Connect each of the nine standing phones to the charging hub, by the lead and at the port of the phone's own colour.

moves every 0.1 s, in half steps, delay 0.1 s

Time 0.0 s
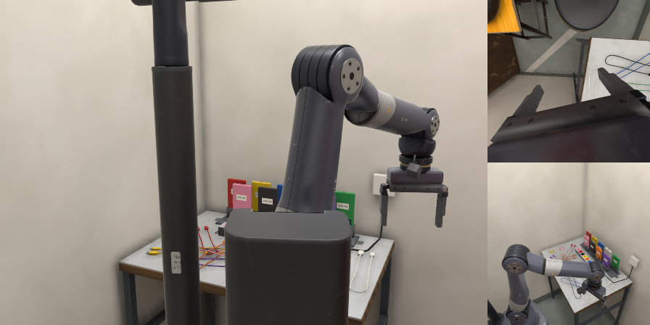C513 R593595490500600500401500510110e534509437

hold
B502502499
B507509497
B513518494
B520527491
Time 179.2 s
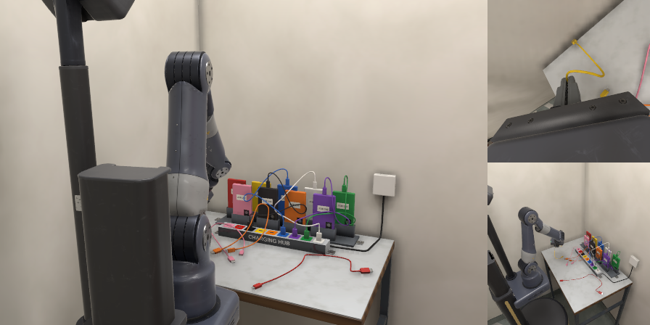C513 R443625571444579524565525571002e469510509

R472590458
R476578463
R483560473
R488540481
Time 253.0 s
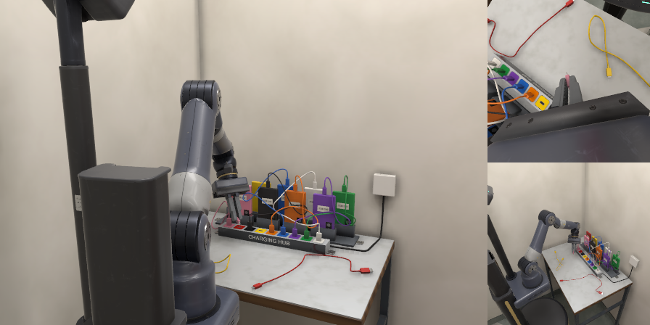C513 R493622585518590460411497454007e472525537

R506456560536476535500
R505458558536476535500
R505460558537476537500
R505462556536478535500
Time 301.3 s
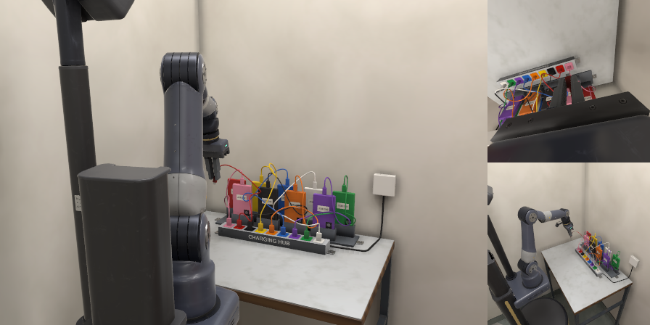C513 R474594604513596525410501543012e465510510

R533488611538500482500
R540494608535500484500
R543498604531500486500
R545502603528500488500
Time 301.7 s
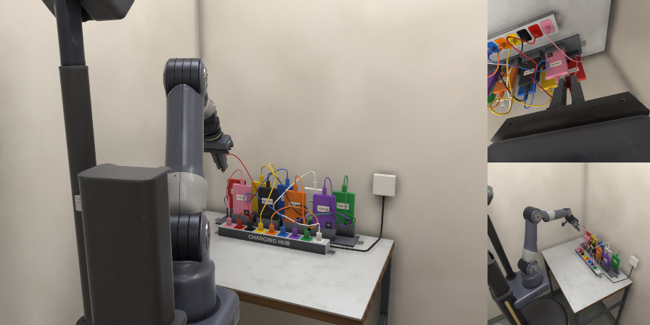C513 R481592628523585548410500543012e466514520

R545508599523500488500
R539526583514500493500
R532542565
R520542535
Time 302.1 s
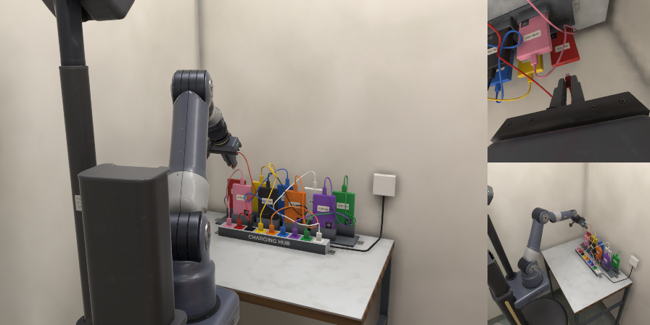C513 R489597647527578557410500543012e468522534

R509532509
R503518496
R503510496
R503504496
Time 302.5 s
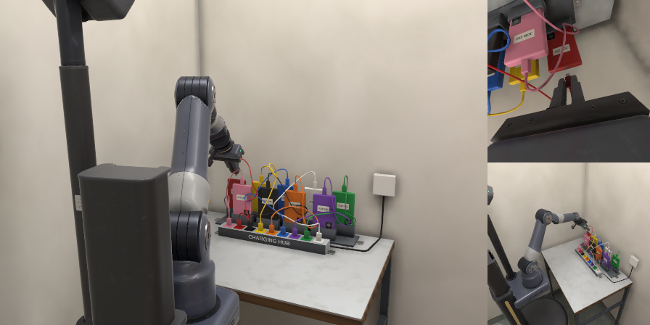C513 R490602648527577557410500543012e468524537

hold
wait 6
R503498496
hold
hold
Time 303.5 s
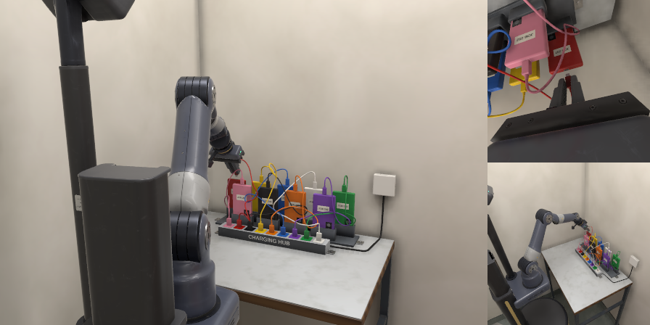C513 R490602648527577557410500544012e469524537

hold
R501504497502500499500
R501510497
R501510497502500499500
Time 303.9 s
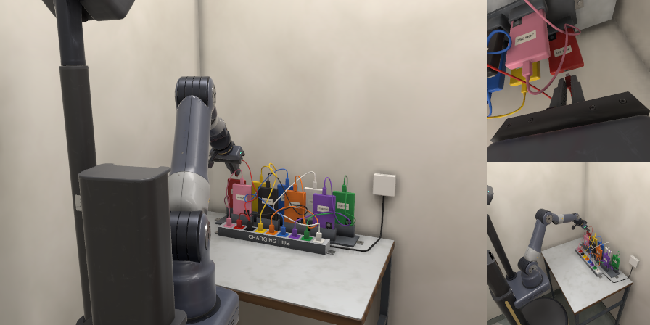C513 R490603648528577558410500544012e468524537

R501510497
R501510497
R501512497
R501516497
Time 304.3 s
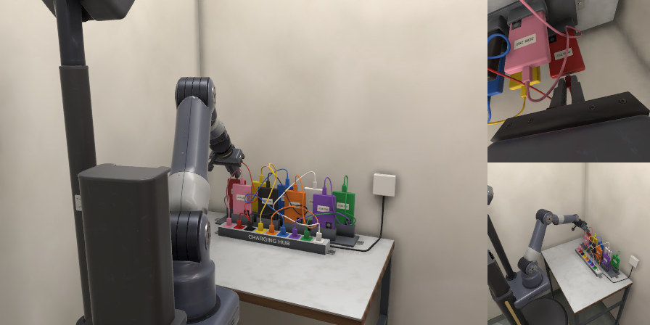C513 R490605648528576559410500543012e468525537

R500522496
R502526495
R503524496
R503526496
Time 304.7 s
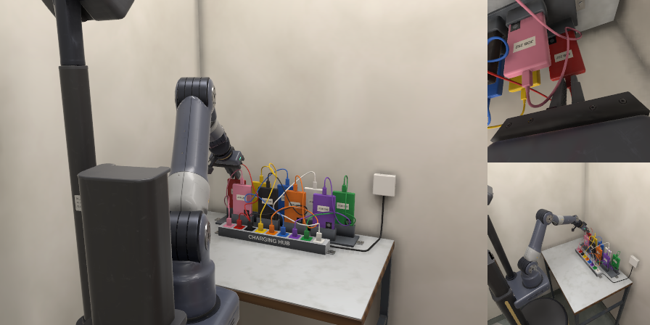C513 R490606648528575560410500543012e468525538

R503524496
R503516496
R503506496
R503500496
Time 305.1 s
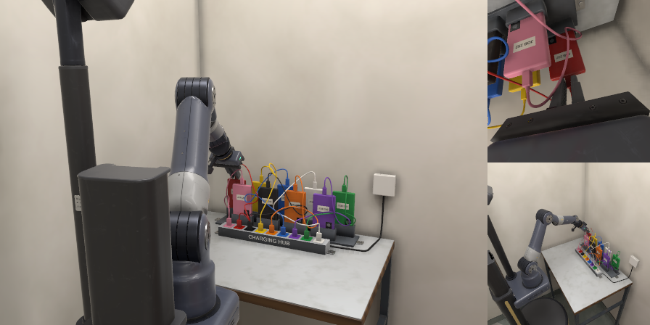C513 R490606648528576559410500543012e468525538

R503496496
R503494496
hold
hold
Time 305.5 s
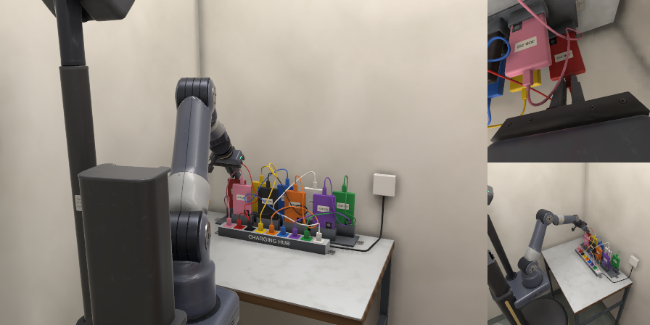C513 R490606648528577558410500544012e469525538

hold
R501496497500500500510
R501496497500500500508
hold
hold
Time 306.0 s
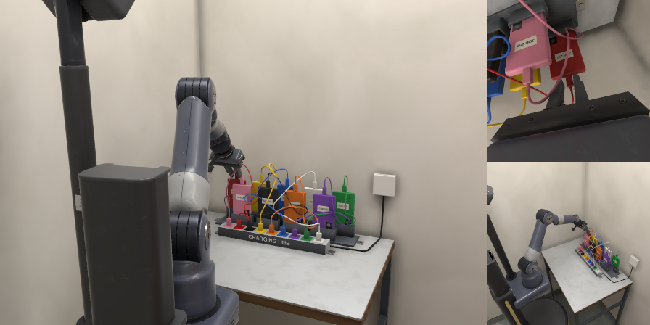C513 R490605648528577558410500544022e469525538

R496492493
R493480483
R488462468502498499506
R480448454504496498500
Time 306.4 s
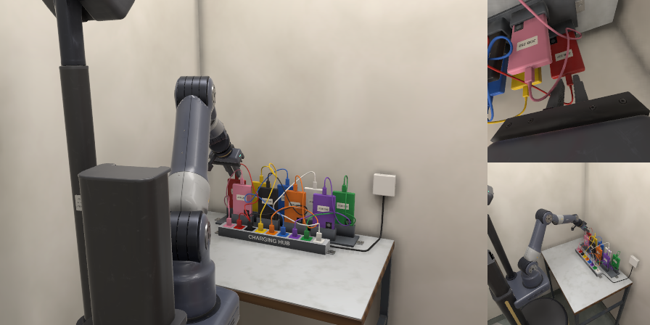C513 R489603645528577558410500543020e468522533

R473450435500494500500
R466462414496490500500
R463476400491484500500
R465488394488480499500
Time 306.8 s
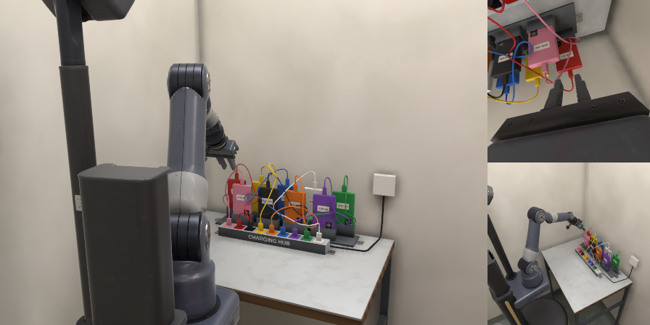C513 R482593630524577559407501537025e465513516

R468496395487478500500
R471498393487478500500
R487500394488480502500
R511504395488484502500
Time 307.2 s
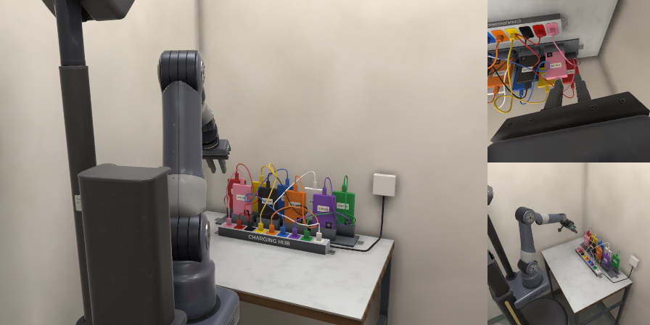C513 R476592607516582555402504522025e465507496

R543506410490492503500
R573506433493500504500
R595508453495506503500
R606508465496510502500
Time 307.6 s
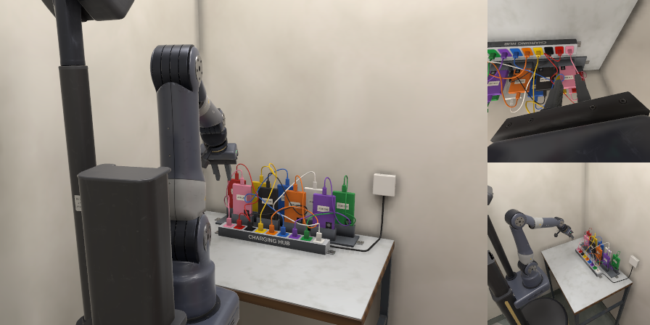C513 R487594589511585551402503517025e465506486

R603508464496512502500
R600506454499512503500
R588506440499514503500
R576506422498516501500
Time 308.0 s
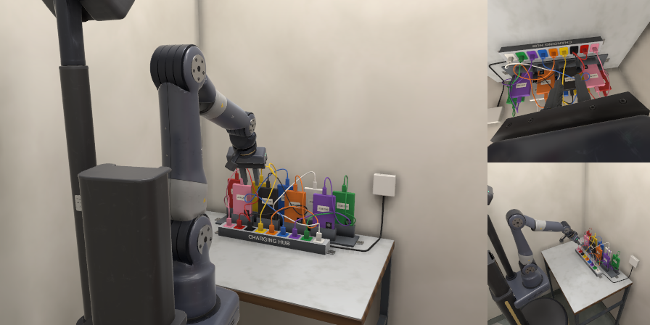C513 R509595580513586549403501525025e466506485

R563506413500518500500
R549504413500520500500
R536504427500518500534
R523504450498514501500
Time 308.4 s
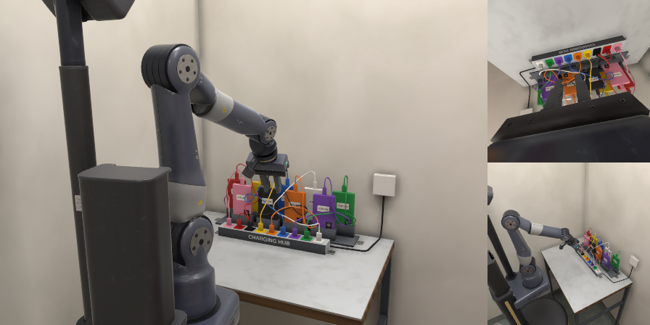C513 R521596562519586547407500538026e460507479

R514502470498510501500
R508500485
R503500494499502498500
hold
